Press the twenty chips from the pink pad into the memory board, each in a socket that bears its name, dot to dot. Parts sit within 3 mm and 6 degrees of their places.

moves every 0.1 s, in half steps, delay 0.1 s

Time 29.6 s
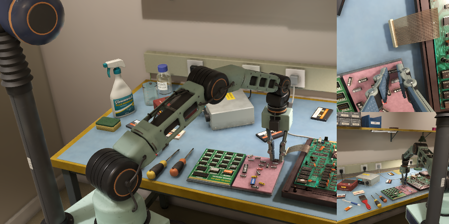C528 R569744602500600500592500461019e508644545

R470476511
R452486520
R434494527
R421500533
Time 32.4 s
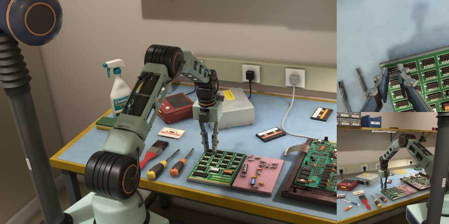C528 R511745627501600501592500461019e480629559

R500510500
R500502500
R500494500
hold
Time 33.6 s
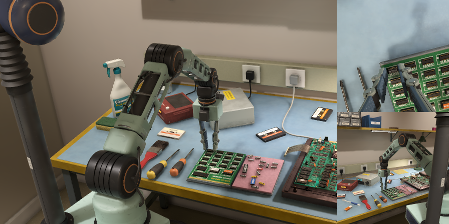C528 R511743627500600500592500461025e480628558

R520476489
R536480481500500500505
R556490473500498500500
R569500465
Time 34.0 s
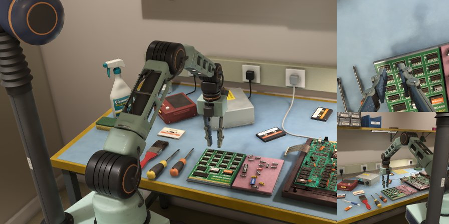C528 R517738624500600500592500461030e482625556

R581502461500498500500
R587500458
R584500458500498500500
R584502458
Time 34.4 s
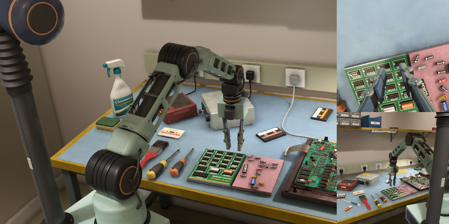C528 R535738615500600500593500462030e490627551

R584500458
R584500458500498500500
R587500458
R578504460499498498500
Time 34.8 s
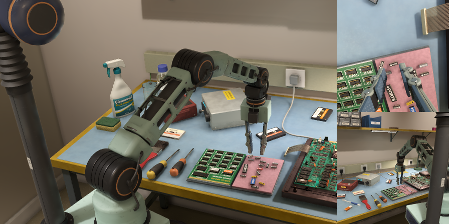C528 R554738605500600500593500464030e500631546

R563510470500498497500
R545514479502498499500
R527514489
R513510494499498498500
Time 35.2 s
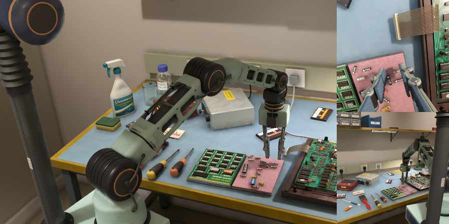C528 R566741599500600500594500465030e507637543

hold
hold
hold
R499508498
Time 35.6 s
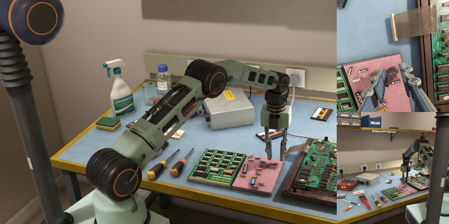C528 R567741599501600500594499466030e508638543

R499518498
R500520500
R500514500
R500506500
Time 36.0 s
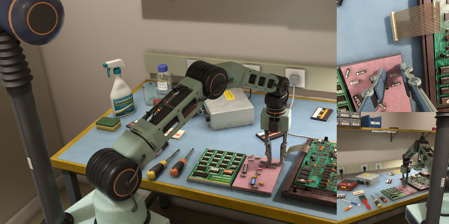C528 R567745599501600500594499466030e508639543

hold
R500500500500500500470
R500500500
hold
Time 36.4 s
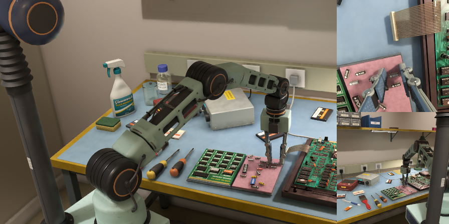C528 R567745599501600500594499466024e508640543

hold
hold
hold
hold
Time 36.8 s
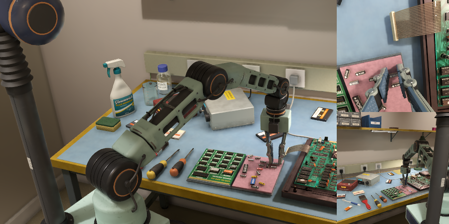C528 R567745599501600500594499466019e508640543

hold
R500486500
R498472501
R485468504
R471476508500502500500
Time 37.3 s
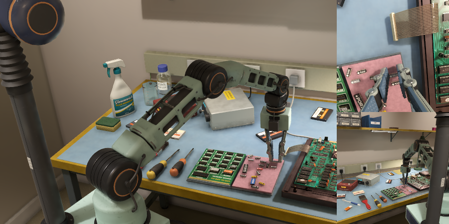C528 R567742599501600500594499466019e508638543

R450486514
R431496519500502500500
R419500524500502500500
R409500527
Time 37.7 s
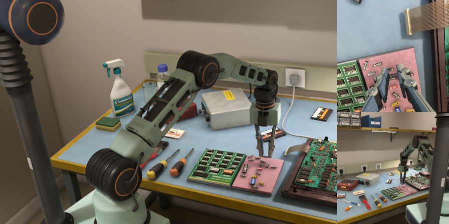C528 R557739602501600500593499464019e502630544

R405500525498502501500
R406500524
R408500525501502502500
R409498527501502502500
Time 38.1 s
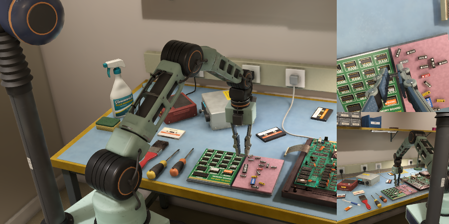C528 R536739607501600500593499463019e492623547

R408498525
R409502524498502501500
R422506521
R441512516500502500500
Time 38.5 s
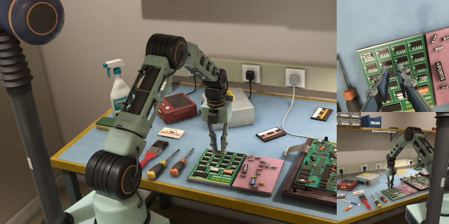C528 R516739613501600500592499462019e482618550

R463516512
R479516506
R491510502
hold
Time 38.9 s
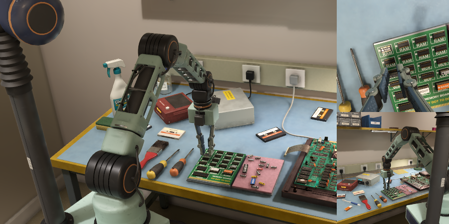C528 R507742616501600500592499461019e477618552

R500500500500502500500
hold
hold
R500504500
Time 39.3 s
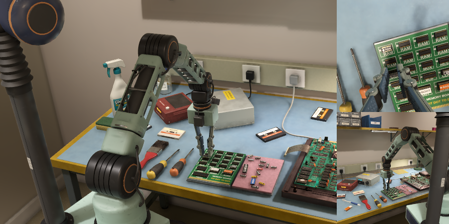C528 R506742616501600500592499460019e477619552

R500510500
R500512500
R500512500
R500522500
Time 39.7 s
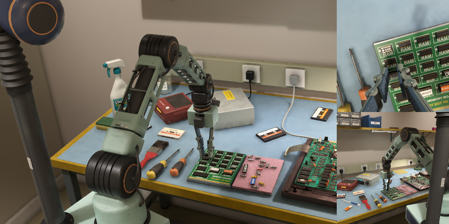C528 R506744616501600500592499460019e478619553

R500534500
R500540500
R500540500
R500526500
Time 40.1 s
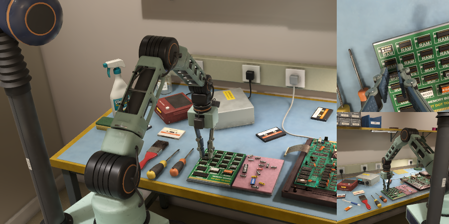C528 R506745616501600500592499460019e478621554

R500510500
R500502500
R500494500
hold
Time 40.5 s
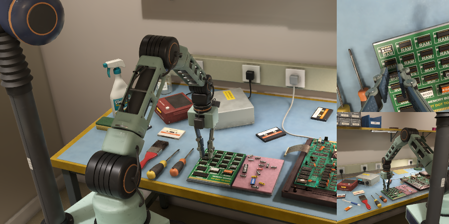C528 R506745616501600500592499460019e478620553

hold
R500494500500500500510
R500494500500500500506
hold
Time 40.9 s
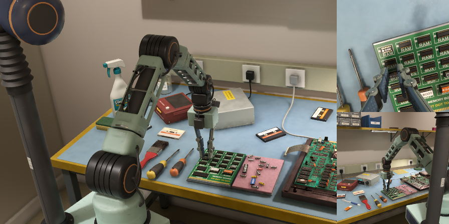C528 R506745616501600500592499460019e478620553

hold
R500496500
R500486500
R506478495500498500500
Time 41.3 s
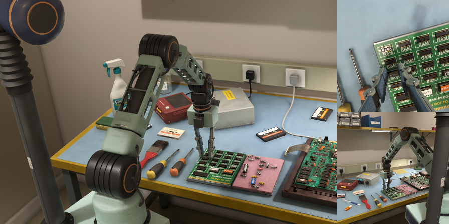C528 R506743616501600500592499460025e477619553

R517478486498496501500
R532482477498494501500
R551492467500494500500
R562498456500494500500
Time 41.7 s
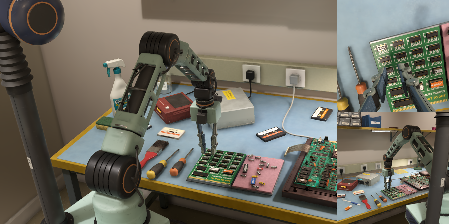C528 R510739613501600500593499463025e479616550

R571502448500494500500
R576500447500494500500
R577500446500494500500
R568504453500492500500
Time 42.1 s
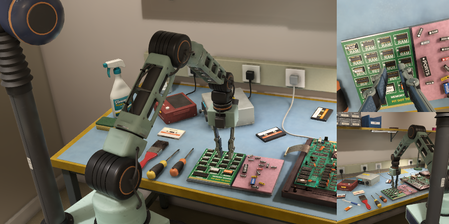C528 R525739602501600500594499467025e487615544

R556510461500492500500
R540512473500494500500
R523514484500496500500
R511510491
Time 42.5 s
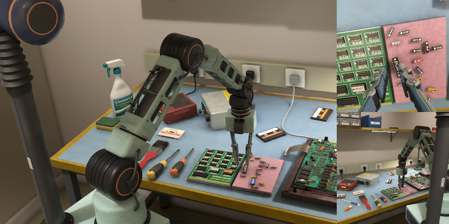C528 R538740594500600500596500472025e494617539

R503504497499498498500
hold
hold
R500508500
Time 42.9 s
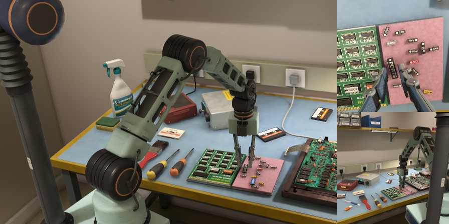C528 R539741593501600500596499474025e495617539

R499516498
R500518500
R500516500
hold
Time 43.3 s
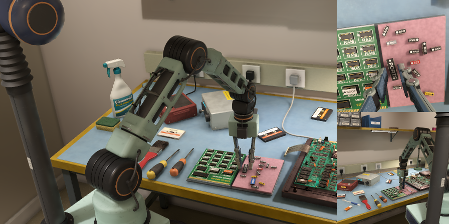C528 R539744592501600500596499474025e495619540

hold
R500500500500500500475
hold
hold
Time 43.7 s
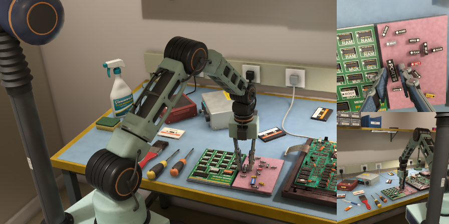C528 R539745592501600500596499474025e496619540

hold
hold
hold
hold
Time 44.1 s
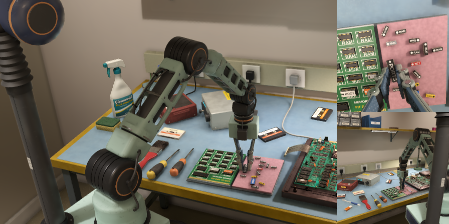C528 R539745592501600500596499474014e496619540

hold
R500486500
R500474500500494500500
R500478500500468500500
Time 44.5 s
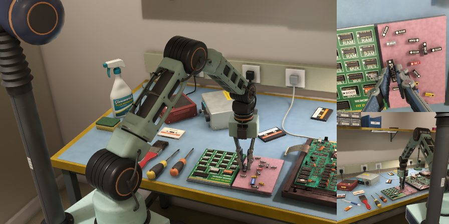C528 R539743593501600500597499474014e495619540

R500494500501440502500
R500500500501426502500
R497498500500426500500
R486490498500440500500
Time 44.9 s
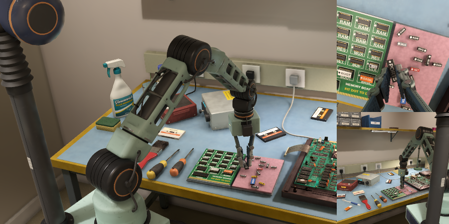C528 R539741593500600500598500519014e498618536

R470484498500454500500
R451486496500460500500
R434496494500462500500
R419500495500462500500
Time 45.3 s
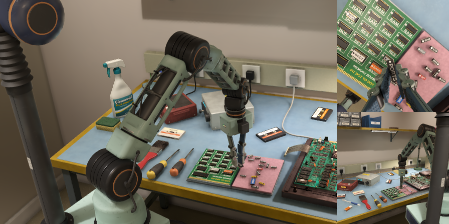C528 R531739592501600500585499552014e497614533

R410500493500462503500
R408500491500462503500
R411500494500462500500
R427504495500462500500
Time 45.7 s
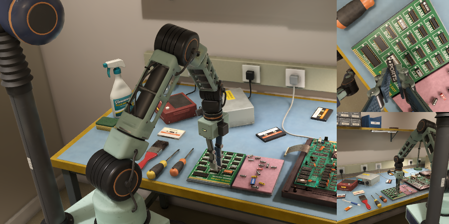C528 R511739590500600501566499575014e491608531

R439512495498462501500
R463516496500468503500
R479516499501474502500
R493510501500484500500
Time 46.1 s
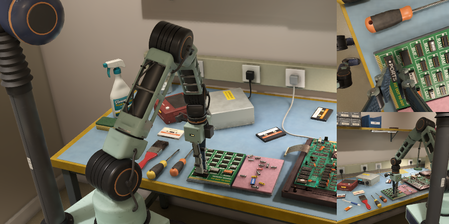C528 R500742590500600501544500590014e487606532

R498504501500494500500
R500500500
hold
hold
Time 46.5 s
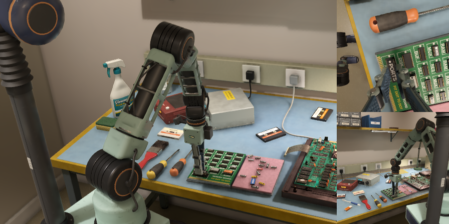C528 R499743590500600501540499592014e488607532

hold
R500504500
R501508502
R501512502
R502514499
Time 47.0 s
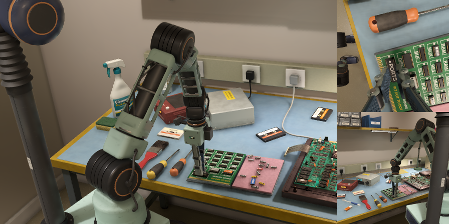C528 R499744590500600501540499592014e488607533

R500522500
R500532500
R500538500
R500538500
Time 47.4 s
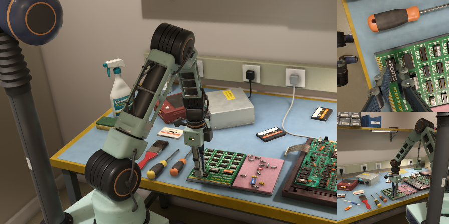C528 R499745590501600501540499592014e489608534

R500526500
R500510500
R500502500
R500496500
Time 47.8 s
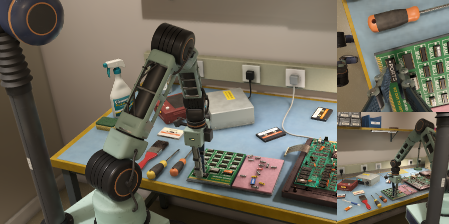C528 R499745590500600501540499592014e488608534

R500494500
hold
hold
R500494500500500500510
R500494500500500500508
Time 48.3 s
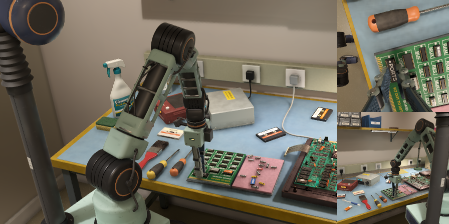C528 R499745590500600501540499592014e488608533

hold
hold
R500496500
R500484500
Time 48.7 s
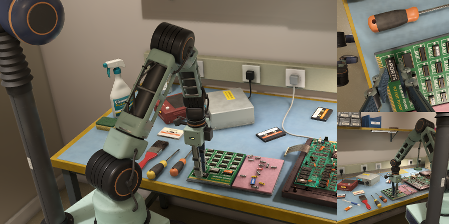C528 R500744590500600501540499592022e488607533

R507476497500502500500
R521478491500506500500
R539484484500508500491
R558494477498510501500
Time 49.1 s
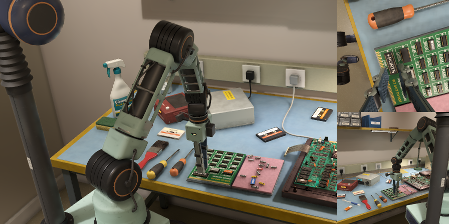C528 R503739589500600501542499591022e488605530

R576500470498510501500
R588502466500510500500
R592500462502510499500
R594500461502510499500
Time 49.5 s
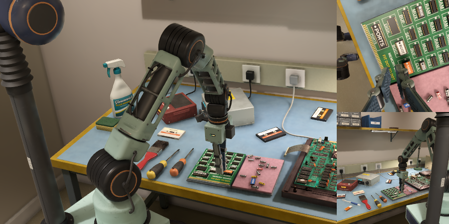C528 R520739582500600500549500587013e494607525

R592500462500510500500
R594500463500510500500
R585504465500510500500
R569510471500510500500
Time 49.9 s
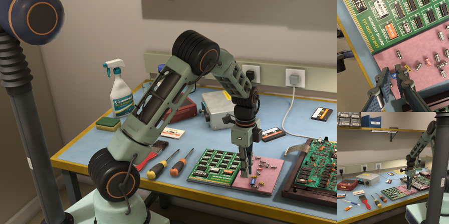C528 R540739573500600501556499583013e502610519

R549514481499510498500
R528514490499508498500
R513510494500506497500
hold
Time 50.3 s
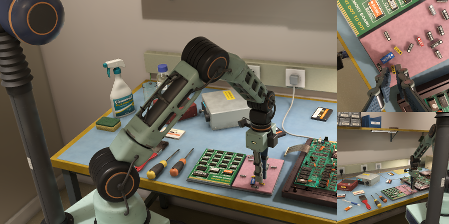C528 R549742569499600500561500579013e507614517

hold
R498500501500500500500
hold
R500506500
R501512502
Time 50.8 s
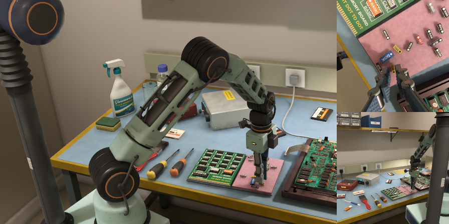C528 R550742569500600501562499579013e507614517

R501516502
R500516500
R500512500
R500506500
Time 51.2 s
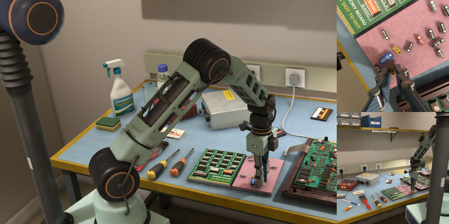C528 R550745569500600501562499579013e508616518

hold
R500500500500500500487
hold
hold
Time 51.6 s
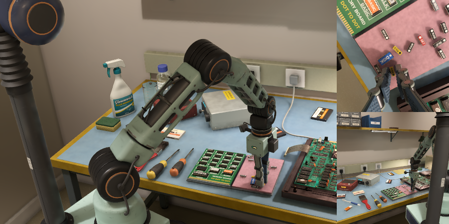C528 R550746569500600501562499579011e509616518

hold
hold
hold
hold
